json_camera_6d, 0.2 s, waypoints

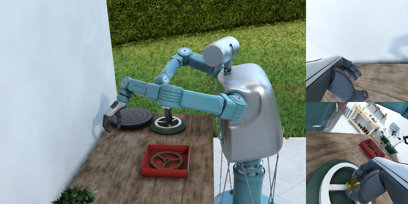R 84 98 1710, 7 92 38, 6 37 -93, 23, tips 17 27 124, 24 65 125, 5 66 125. L -191 125 1480, 6 92 38, 79 -28 55, 38, tips 15 -21 125, 24 -73 125, 6 -73 125. Base. Camera 800, -6 -92 -38
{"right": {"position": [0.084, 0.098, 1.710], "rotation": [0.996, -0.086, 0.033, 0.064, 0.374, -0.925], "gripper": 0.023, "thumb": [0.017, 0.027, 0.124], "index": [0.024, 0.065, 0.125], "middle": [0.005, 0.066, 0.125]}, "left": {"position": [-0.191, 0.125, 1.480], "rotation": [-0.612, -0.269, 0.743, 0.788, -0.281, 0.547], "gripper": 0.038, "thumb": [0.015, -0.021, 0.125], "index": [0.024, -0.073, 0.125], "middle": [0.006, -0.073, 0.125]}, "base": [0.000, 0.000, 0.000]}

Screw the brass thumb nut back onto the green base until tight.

{"right": {"position": [0.083, 0.099, 1.710], "rotation": [0.998, -0.058, -0.033, -0.009, 0.379, -0.925], "gripper": 0.005, "thumb": [0.027, 0.054, 0.115], "index": [0.021, 0.053, 0.121], "middle": [0.005, 0.055, 0.120]}, "left": {"position": [-0.191, 0.125, 1.480], "rotation": [-0.612, -0.269, 0.743, 0.788, -0.281, 0.547], "gripper": 0.038, "thumb": [0.015, -0.020, 0.125], "index": [0.024, -0.073, 0.125], "middle": [0.006, -0.073, 0.125]}, "base": [0.000, 0.000, 0.000]}
